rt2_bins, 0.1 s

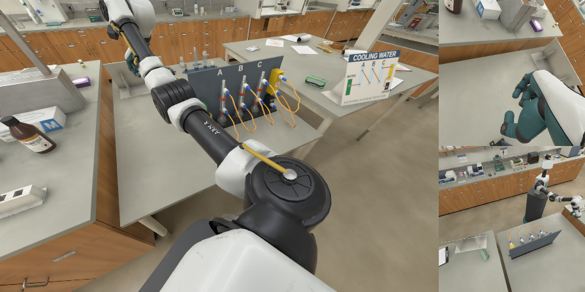R 655 -400 418, -13 -2 -99, 98 11 -13, 14, tips 17 27 107, 17 68 108, 6 44 74, -10 40 66, -21 39 60. Base. Head -55 49. Camera 49 -69 709, 35 -54 -76, -82 -57 2

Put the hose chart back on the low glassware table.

0 128 128 134 128 128 128 217 128 128 128 128 128 128 128 128 128 128 128 128 128 128 128 128 128 128 128 128
